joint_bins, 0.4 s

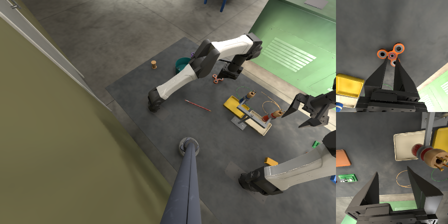R joints 1 29 69 86 90 2, 398 -293 121, -7 -1 -100, 1 100 -1, 75. L joints 27 60 33 86 91 -55, 498 122 36, 0 1 -100, 99 14 1, 22. Camera -115 39 622, 30 26 -92, 65 -76 0

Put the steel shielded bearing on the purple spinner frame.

128 128 128 128 128 128 255 105 63 202 123 129 121 94
